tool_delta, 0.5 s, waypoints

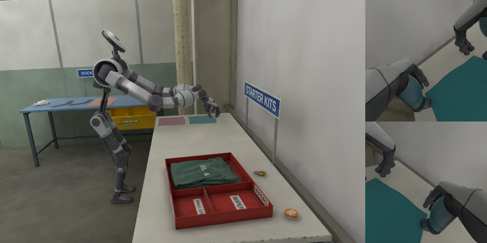R 261 679 2353, 1 100 0, 99 -1 14, 34, tips 22 31 153, 30 85 154, 6 86 154. L 249 679 2559, 2 100 0, -100 2 7, 34, tips 21 -31 153, 30 -85 155, 6 -86 154. Base. Camera 1539, -1 29 96, 100 4 0

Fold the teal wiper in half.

R500500511500500500501t500499500i500499500m500500500 L500500510500500500499t500500500i500500500m500500500
